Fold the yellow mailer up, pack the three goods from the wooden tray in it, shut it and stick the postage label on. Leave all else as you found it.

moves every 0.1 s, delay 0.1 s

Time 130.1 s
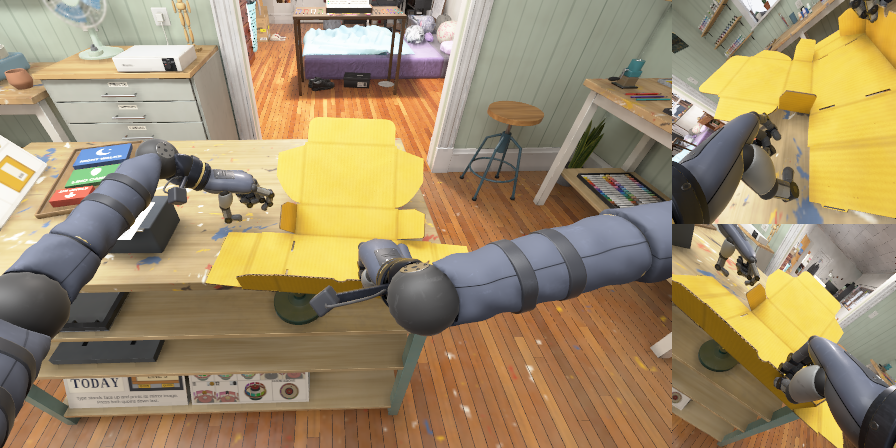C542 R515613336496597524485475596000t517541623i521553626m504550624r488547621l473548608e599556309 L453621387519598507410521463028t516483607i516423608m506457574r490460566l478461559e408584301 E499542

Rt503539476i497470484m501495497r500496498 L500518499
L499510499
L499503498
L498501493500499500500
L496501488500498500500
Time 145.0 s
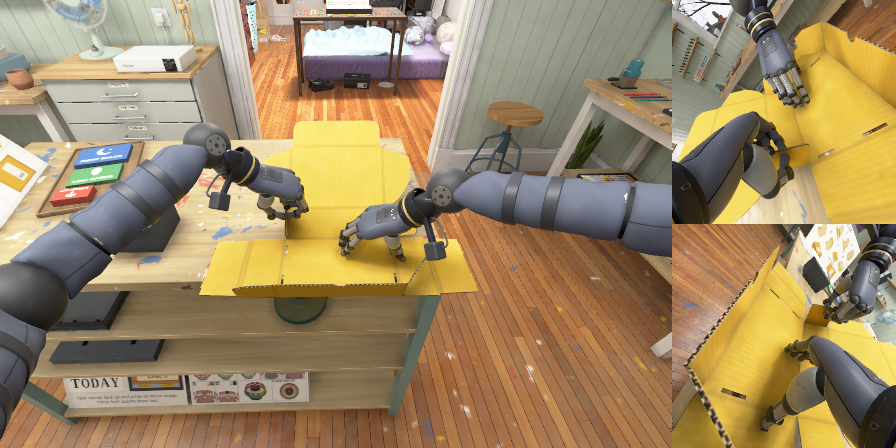C542 R520624364501598521401498514096t515487623i521607624m504608625r487607622l472603603e604557307 L475612377502598521401505485000t517464607i520450606m506456570r490460561l479460556e408581303 E499542

Rt505509503m502489501
Ri500499500 Lt504476482i505519484m500500497r500499497l500499498
hold
Rt505510503m502488502
L501504500501498500500m500499498r499499499l500499499
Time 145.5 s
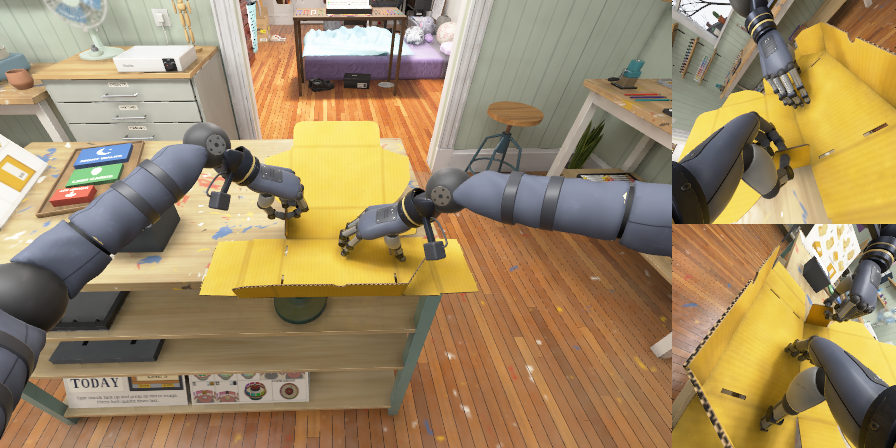C542 R520624364501598521401498514096t515487623i521607624m504608624r487607622l472603603e603557307 L475612377502598521401505485000t517464607i520451607m507456565r490459557l479459552e408581303 E499542

L504505493505492501500
L506507486508488502500
Rt505511503i500498501m501487503 L507509483509487503500m500500499r500499499l500500499
L507512484509486503500
L508514485509486503500
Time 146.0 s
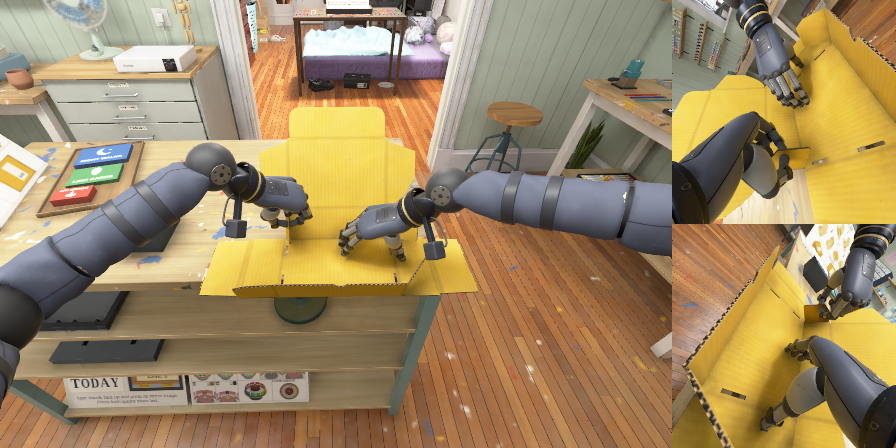C542 R520624364501598521401498514096t515487623i521606624m504608625r487607622l472603603e603557307 L478613372494594532405504469000t516464607i519450607m507455563r490458556l478458551e402583298 E499542

L507515486508487503500
Rm502486502 L506517487508488503500i505520482r500499500
Rt505512503i500498500 L505517490506491503500
L504515495503495502500
L502512500
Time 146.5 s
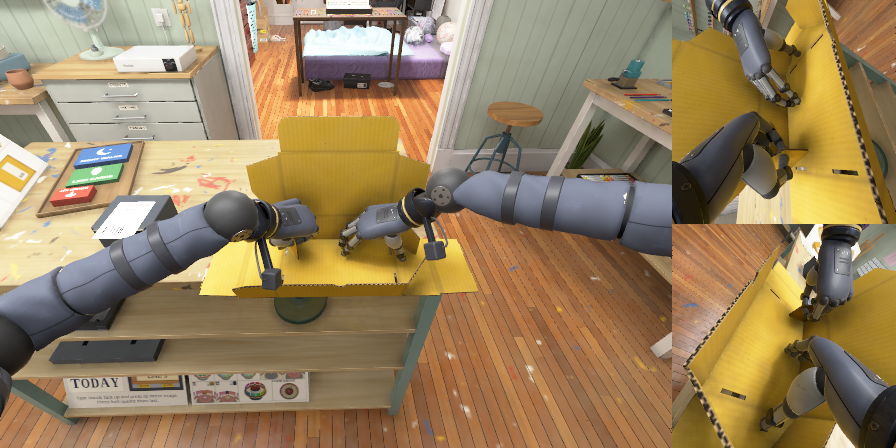C542 R520624364501598521401498514096t515487623i521606624m504607625r487607622l472603603e604557307 L480618365481588544413505451000t516464606i520450607m507455563r490457556l478459551e400589294 E499542

Ri500497501m502486502l499502499 L502515500
Ri500495501 L501516500
Rt505513504i500494502 L501516500i505519483
Ri500492502m502486502l500502499
Ri500490503
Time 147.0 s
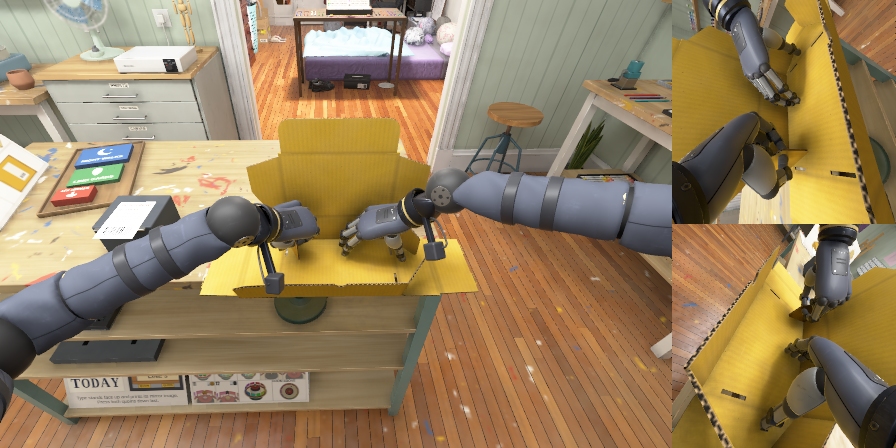C542 R520624365501598521401498514096t515488623i521605624m504606625r487607622l472604602e604557307 L480619366481587545414507450000t516464606i520450607m507455563r490457556l478459551e400590294 E499542

Ri500490503
R504510498497500498500t505514504i500486504m502485502r500498500l500499501
R505499494496502498500m502486501l500498501
R505487491496504498500t502506502i501495502m501495500r500497500l500497502
R503475490496506499500m499504499
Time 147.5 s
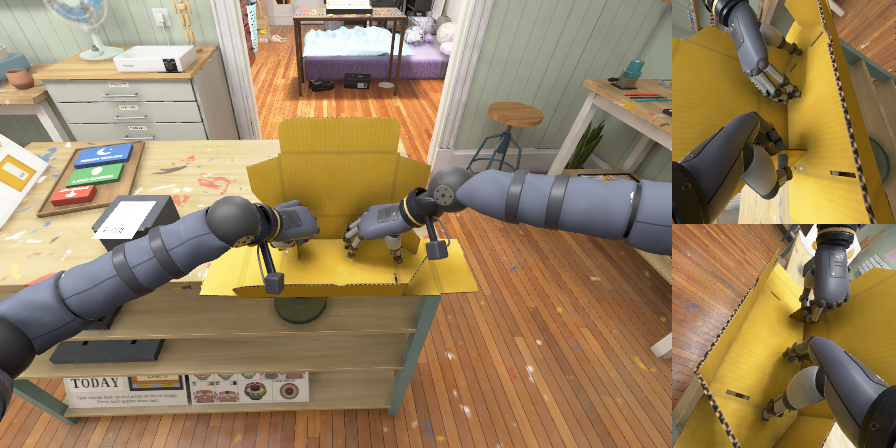C542 R521623362502598518401499516079t518499626i520593628m506592627r487605622l472604603e605556306 L480619365481587544414506450000t516464605i519450607m507455563r490457556l478459551e400590294 E499542

R503468490497508500500t497496499i501505499r500496500l500497502
R507469490497511501500t497496498i500504498m499504499
R510471490496514501500t498499498i500501498m499500499r500496500l500496502e513476486
R511473491496516501500t499499499i500501499m500501499r500497500e511476486
R511478493497517502500t500508501i500497500m500496500r500495500l500496502e511481486 Le500501500
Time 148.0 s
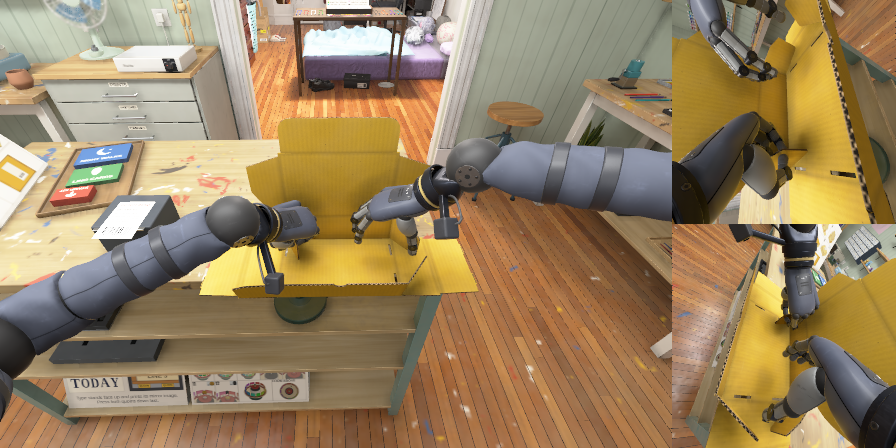C542 R524606355504599512407500535086t515496624i521597626m504598625r487599622l472599605e610545301 L480619366481587544414506450000t516464605i519450607m507455563r490457556l478459551e400590294 E499542

R514486496498517502500t500502500i500499500m500498500r500499500l500501500
R516493499498517503500t500509501i500496501m500497501r500496500l500497501
R518498501499518503500t500498499i500500499m500498500r500499500l500499501
R520501503499519503500t500502499i500497499m500495500r500495500l500496502
R520502503499519504500i500498499
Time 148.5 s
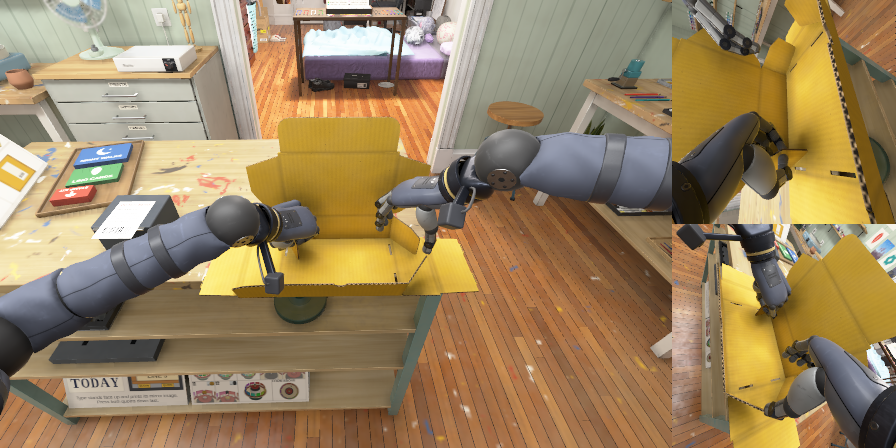C542 R532600353503600509423497564078t515502625i521594626m504594625r488595622l473595607e616539294 L480619366481587544414506450000t516464605i519450607m507455563r490457556l478459551e400589294 E499542

R520502503500519504500t500504500i500495500m500495500r500495500l500497501
R520503504500519504500t500511501i500493501l500498501
R519503504499519504500t500502500i500497500r500499500l500497501e508500490
R519504503499518503500t500506500i500497500m500498500r500497500
R518507504500518503500t500514499i500492500m500495500
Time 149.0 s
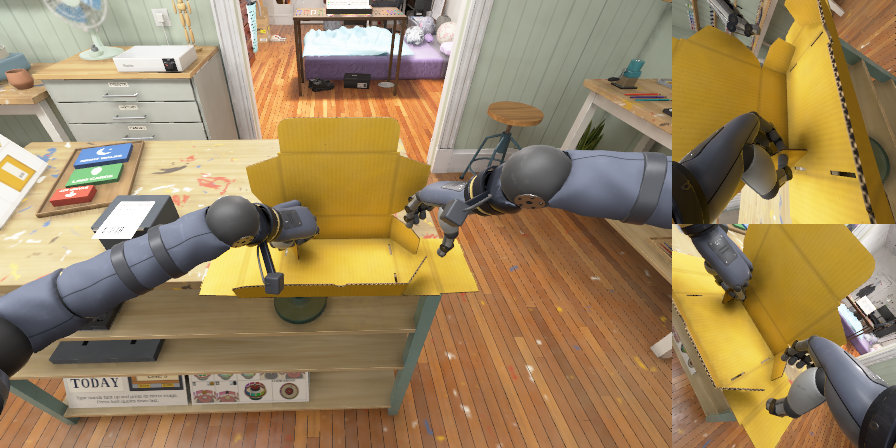C542 R543601354498600508451492587065t515508625i521588625m504589625r488590622l473590609e622540287 L480619365481587544414506450000t516464605i519450607m507455563r490457556l478459551e400589294 E499542

R515515506500519502500t500499500i500499500m500498500
R513523509500519501500t500497500i500499500m500498500r500497500l500498500
R510529510499518500500m500499500
R507532509499517500500
R502532507500512500500
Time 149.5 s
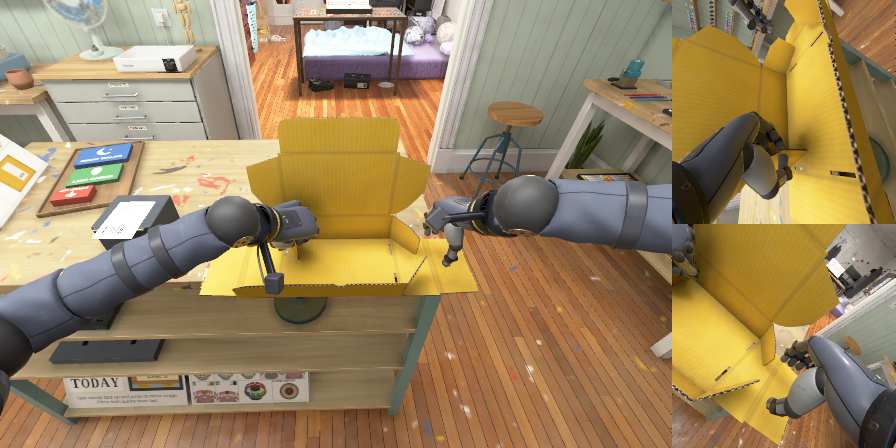C542 R550611356498600508483491598060t515510625i521584625m504585625r488585622l473587609e623545288 L480619365481587544414506450000t516464605i519450607m507455563r490457556l478459551e400589294 E499542

R496528505500506500500e489509514
R491518503
R486509502
R482504502
R481503502
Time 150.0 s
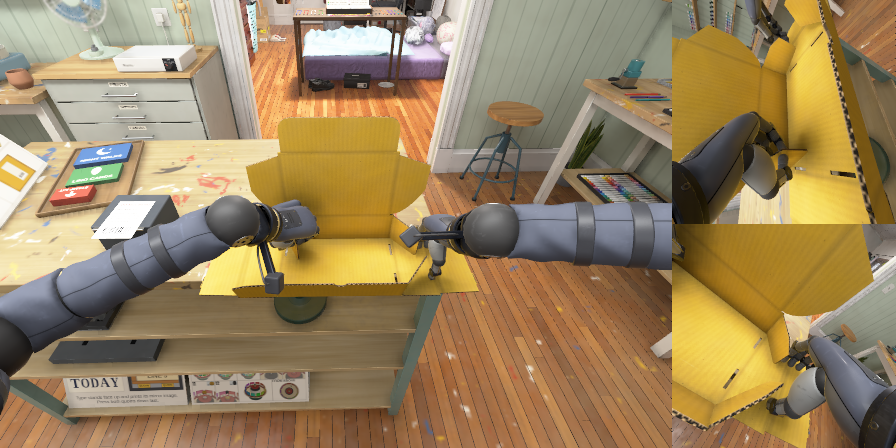C542 R545620357499600509491491599060t515509625i521584625m504585625r488585622l473587609e618549294 L480619365481587545414506450000t516464605i519450607m507455563r490457556l478459551e400589294 E499542

R480502502
R480501502
R478501501500500500500
R475502501e480497516
R472502500
